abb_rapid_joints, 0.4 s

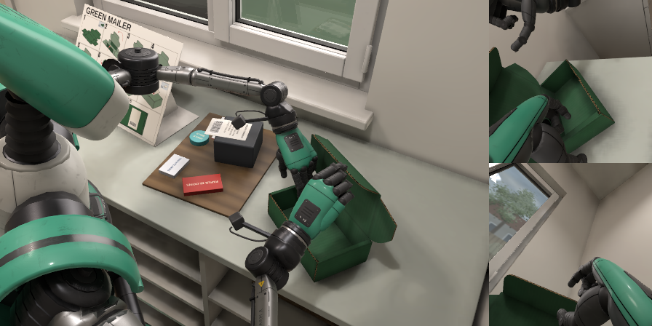R joints 61 61 -76 124 -64 -50 128, 562 -90 1015, 87 42 -25, 28 0 96, 24, tips 15 20 124, 15 74 126, 6 43 74, -10 41 65, -21 39 59. L joints 87 39 -80 84 102 -62 -52, 568 75 857, 11 3 -99, -3 100 3, 41, tips 15 -8 124, 15 -86 125, 6 -43 80, -10 -41 65, -22 -40 58. Torso joints 199. Base. Camera 136 -596 1618, 31 68 -66, 91 -41 1
T_ROB_R: MoveAbsJ [61.5,60.9,-76.2,124.5,-63.5,-49.9,127.9], vmax, fine, tool0;
T_ROB_R: g_MoveTo 24.3;
T_ROB_R: Set_thumb [14.9,19.6,124.1];
T_ROB_R: Set_index [15.4,74.3,125.6];
T_ROB_R: Set_middle [6.3,43.3,74.1];
T_ROB_R: Set_ring [-9.9,41.1,65.0];
T_ROB_R: Set_little [-20.9,38.8,58.8];
T_ROB_L: MoveAbsJ [86.8,38.8,-80.0,83.9,102.3,-61.7,-52.2], vmax, fine, tool0;
T_ROB_L: g_MoveTo 41.3;
T_ROB_L: Set_thumb [15.3,-8.4,124.1];
T_ROB_L: Set_index [15.0,-86.0,125.2];
T_ROB_L: Set_middle [5.8,-43.5,80.5];
T_ROB_L: Set_ring [-9.9,-41.2,64.6];
T_ROB_L: Set_little [-21.7,-39.6,58.3];
Set_torso [198.8];
Set_base [0.0,0.0,0.0];

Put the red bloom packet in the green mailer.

T_ROB_R: MoveAbsJ [62.7,72.5,-73.1,129.3,-50.0,-38.4,136.2], vmax, fine, tool0;
T_ROB_R: Set_thumb [15.1,19.5,124.1];
T_ROB_R: Set_index [15.3,74.1,125.6];
T_ROB_R: Set_middle [6.3,43.5,73.9];
T_ROB_R: Set_ring [-9.9,40.1,66.0];
T_ROB_R: Set_little [-20.8,38.8,59.1];
T_ROB_L: MoveAbsJ [86.9,52.8,-74.8,93.2,112.6,-68.6,-59.2], vmax, fine, tool0;
T_ROB_L: g_MoveTo 40.7;
T_ROB_L: Set_thumb [15.3,-8.5,124.1];
T_ROB_L: Set_index [14.9,-86.4,125.2];
T_ROB_L: Set_middle [6.0,-43.2,74.0];
T_ROB_L: Set_ring [-9.9,-40.2,65.4];
T_ROB_L: Set_little [-20.7,-39.6,59.1];
Set_torso [199.8];
Set_base [-0.2,0.1,0.0];
